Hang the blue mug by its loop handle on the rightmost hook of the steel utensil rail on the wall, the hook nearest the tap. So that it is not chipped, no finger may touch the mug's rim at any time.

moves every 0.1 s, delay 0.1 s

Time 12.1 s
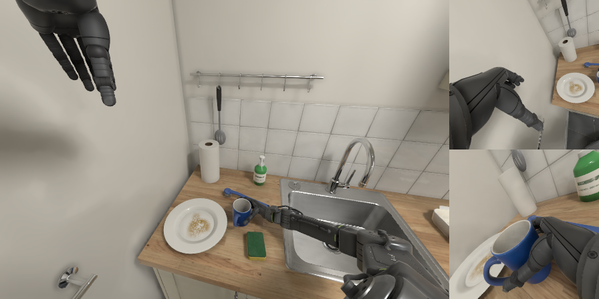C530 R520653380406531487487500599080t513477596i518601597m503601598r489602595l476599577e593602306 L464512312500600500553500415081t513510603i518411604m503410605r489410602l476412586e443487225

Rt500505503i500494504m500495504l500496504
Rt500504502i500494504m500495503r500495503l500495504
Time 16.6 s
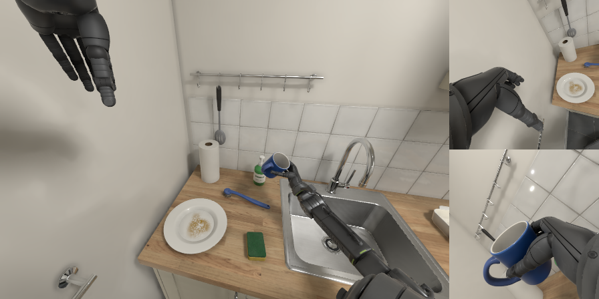C530 R558601399414473543549478584071t512493604i517577605m503577605r489577602l477574592e596612288 L464512312500600500553500415081t513510603i518411604m503410605r489410602l476412586e442487225

R542447519487511521500
R540447519486510521500
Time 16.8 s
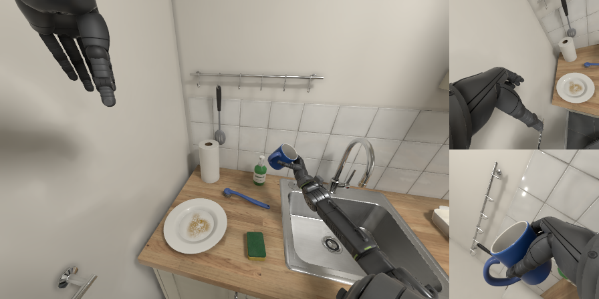C530 R566593403420466549556488582071t512493604i517577605m504577605r489577602l477574592e597611289 L464512312500600500553500415081t513510603i518411604m503410605r489410602l476412586e442487225

R538448518485510520500
R536449518484510519500
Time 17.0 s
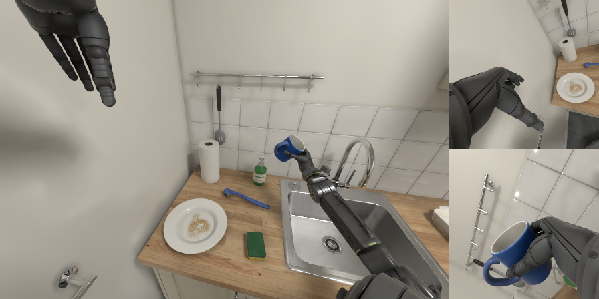C530 R572585406427461556561501579071t512493604i517577605m504577605r489577602l477574592e597611290 L464512312500600500553500415081t513510603i518411604m503410605r489410602l476412586e442487225

R534449517483511518500
R531450517482511517500e486493531
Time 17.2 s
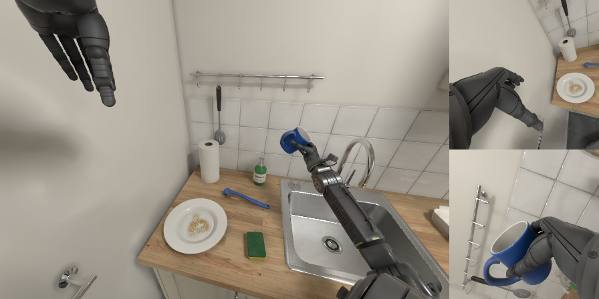C530 R578577410434459563564513576071t512493604i517577605m504577605r489577602l477574592e596610292 L464512312500600500553500415081t513510603i518411604m503410605r489410602l476412586e442487225

R529450517481511517500
R528451517481511516500
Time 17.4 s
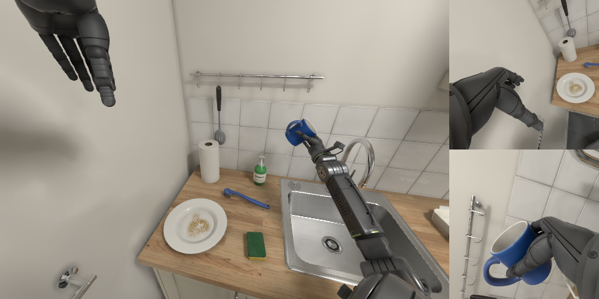C530 R584570413441460570566526570071t512493604i517577605m504577605r489577602l477574592e594610296 L464512312500600500553500415081t513510603i518411604m503410605r489410602l476412586e442487225

R526451517481512515500
R522454516482512514500t502535501r501492501
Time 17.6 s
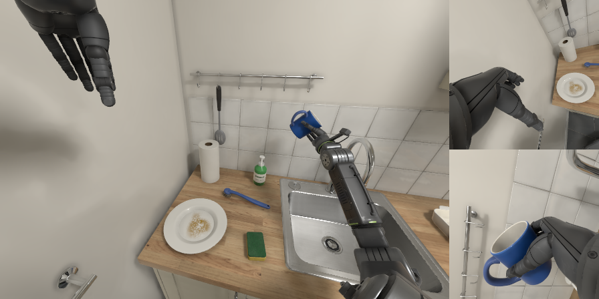C530 R588563416448463577567538563071t512493604i517577605m504577605r489577602l477574592e592607302 L464512312500600500553500415081t513510603i518411604m503410605r489410602l476412586e442487225

R517458514484511512500
R512466511486509510500e502461527
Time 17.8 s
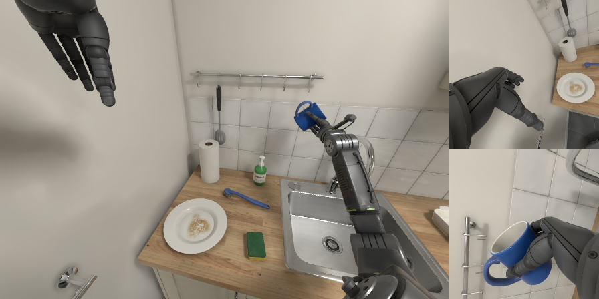C530 R592557420456467584568549555071t512493604i517577605m504577605r490577602l477574592e591602308 L464512312500600500553500415081t513510603i518411604m503410605r489410602l476412586e442487225

R508473508489507507500t501534501m500489499r501493500e503466520
R505482503493505505500e503477512
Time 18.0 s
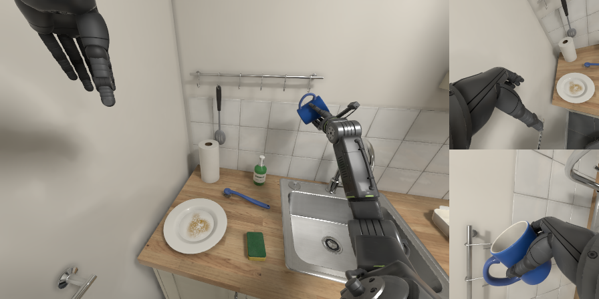C530 R594551422462472588567557547071t512493604i517577605m504577605r490577603l477574592e591596313 L464512311500600500553500415081t513510603i518411604m503410605r489410602l476412586e442487225

R503489500
hold
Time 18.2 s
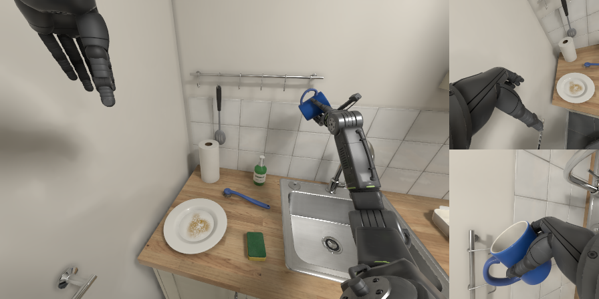C530 R596548424466475591567561542071t512493604i517577605m503577605r490577602l477574592e592591315 L464512311500600500553500415081t513510603i518411604m503410605r489410602l476412586e442487225

hold
hold
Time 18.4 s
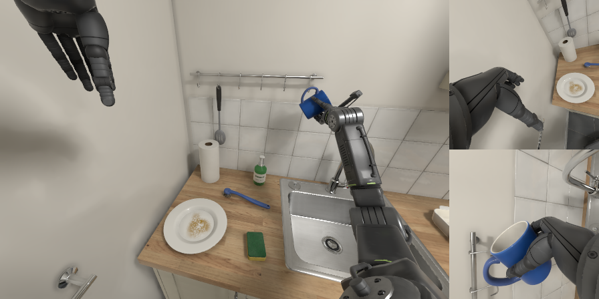C530 R596547424467476591567563541071t512493604i517577605m503577605r490577602l477574592e592590315 L464512311500600500553500415081t513510603i518411604m503410605r489410602l476412586e442487225

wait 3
R499497497
hold
hold
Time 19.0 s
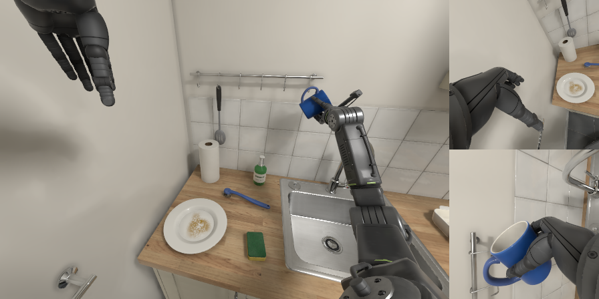C530 R596547424467476591567563540071t512493604i517577605m503577605r490577602l477574592e592590316 L464512311500600500553500415081t513510603i518411604m503410605r489410602l476412586e442487225

R499498497
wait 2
R502497502500500499500
R505496507500500498500t501533501r500493500
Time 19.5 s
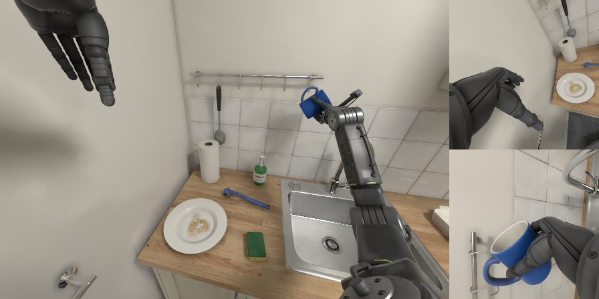C530 R596547424467476591567563540071t512493604i517577605m503577605r490577602l477574592e592590315 L464512311500600500553500415081t513510603i518411604m503410605r489410602l476412586e442487225

R508495515500500497500
R509495520
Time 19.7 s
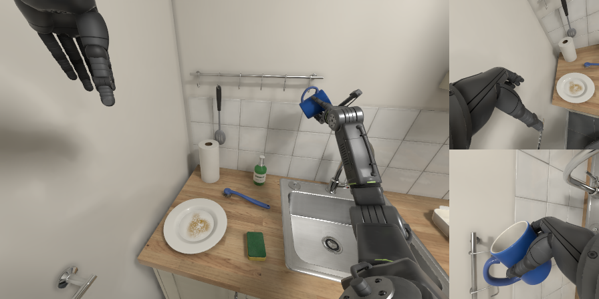C530 R596547425467477591567562540071t512493604i517577605m503577605r490577602l477574592e592589316 L464512311500600500553500415081t513510603i518411604m503410605r489410602l476412586e442487225

R509496523
R507497522
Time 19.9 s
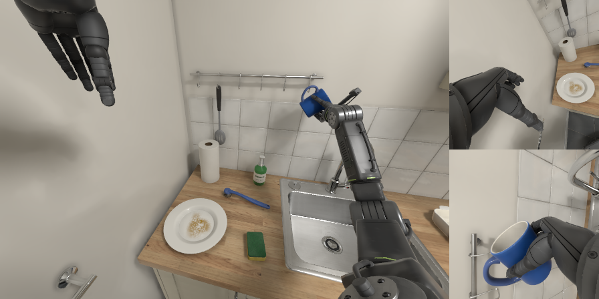C530 R598547428466477591568561540071t512493604i517577605m503577605r489577602l477574592e592587318 L464512311500600500553500415081t513510603i518411604m503410605r489410602l476412586e442487225

R506498520
R505498518
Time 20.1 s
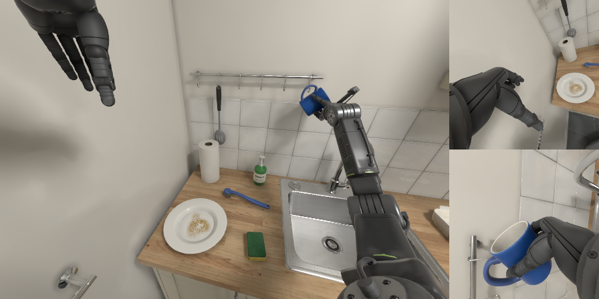C530 R599546432466477591568561540071t512493604i517577605m503577605r489577602l477574592e591584320 L464512311500600500553500415081t513510603i518411604m503410605r489410602l476412586e442487225

R504498515
R502497512
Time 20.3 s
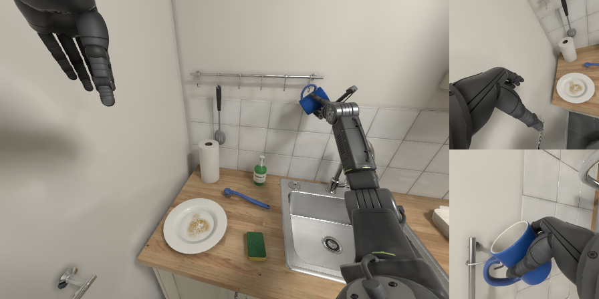C530 R600547435466477591568561540071t512493604i517577605m503577605r489577602l477574592e589581322 L464512311500600500553500415081t513510603i518411604m503410605r489410602l476412586e442487225

R501498508
R500498505501501501500
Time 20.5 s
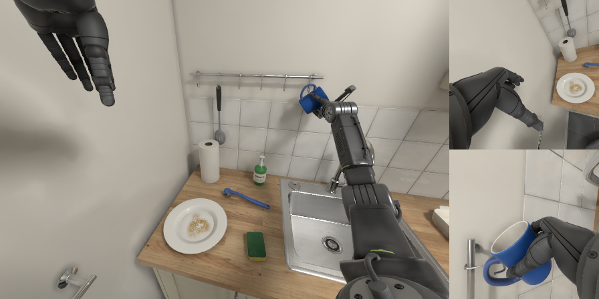C530 R601546438466477591568561540071t512493604i517577605m503577605r489577602l477574592e587579323 L464512311500600500553500415081t513510603i518411604m503410605r489410602l476412586e442487225

R499502502502501505500
R497505500503500510500
